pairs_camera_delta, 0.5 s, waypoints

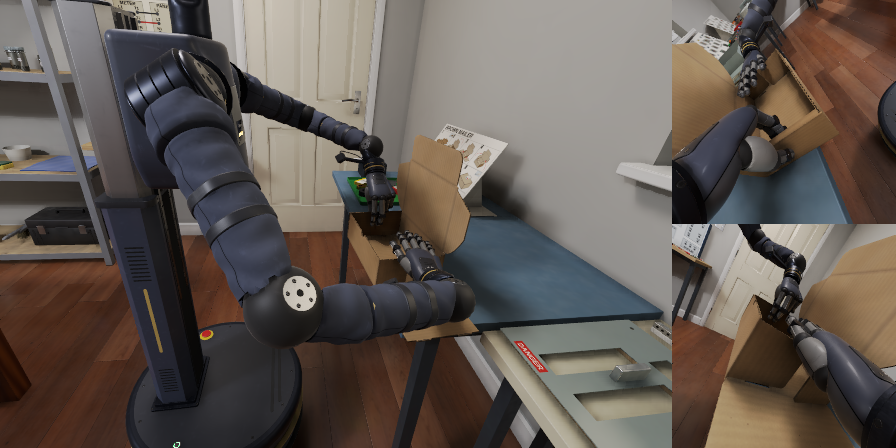R 159 123 749, -17 45 88, 7 -88 46, 28, tips 51 105 74, 27 143 97, 4 154 102, -18 145 97, -40 123 85. L 111 -13 928, -3 92 40, -23 -39 89, 8, tips 16 -43 125, 23 -65 125, 6 -67 125, -11 -43 56, -22 -41 51. Base. Camera 1182, 6 -90 -44

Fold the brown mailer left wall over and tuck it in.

R: position x=-1 y=+9 z=+4 rotation rx=+0.2 ry=-0.1 rz=+0.3 grip=+2 thumb thumb_x=+2 thumb_y=-2 thumb_z=+1 index index_x=-1 index_y=+0 index_z=+0 middle middle_x=+1 middle_y=-1 middle_z=+1 ring ring_x=+0 ring_y=-1 ring_z=+0 little little_x=+0 little_y=+0 little_z=+0 | L: position x=+0 y=+3 z=-2 rotation rx=+20.5 ry=-1.9 rz=+6.2 grip=-8 thumb thumb_x=+0 thumb_y=-6 thumb_z=-2 index index_x=+0 index_y=+1 index_z=+0 middle middle_x=+0 middle_y=+0 middle_z=+0 ring ring_x=+0 ring_y=+1 ring_z=+3 little little_x=+1 little_y=+1 little_z=+2 | base forward=+0 left=+0 turn_left=+0.0
